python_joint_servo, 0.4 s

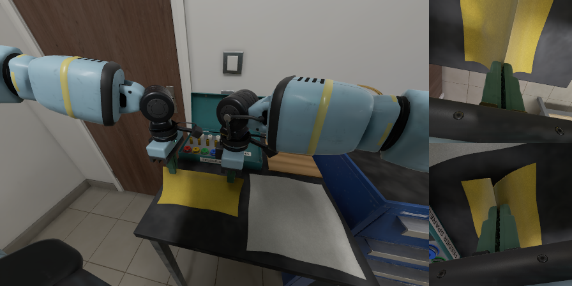R joints 140 -2 -103 77 -68 81 -23, 494 81 89, 1 1 -100, -99 -15 -1, 2. L joints -15 134 46 114 115 -71 -30, 467 259 89, -1 -1 -100, -99 -14 1, 2. Torso joints 355. Base. Head 20 36. Camera 214 30 413, 76 28 -58, 34 -94 0
right.servo_j([2.445, -0.041, -1.795, 1.341, -1.193, 1.416, -0.402])
right.gripper.move(0.002)
left.servo_j([-0.258, 2.344, 0.795, 1.982, 2.011, -1.237, -0.529])
left.gripper.move(0.002)
torso.move(0.355)
base.move(0.000, 0.000, 0.000)
head.move(0.351, 0.620)

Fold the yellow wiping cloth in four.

right.servo_j([2.461, -0.071, -1.770, 1.223, -1.170, 1.480, -0.476])
right.gripper.move(0.003)
left.servo_j([-0.248, 2.370, 0.823, 1.888, 2.063, -1.296, -0.593])
left.gripper.move(0.003)
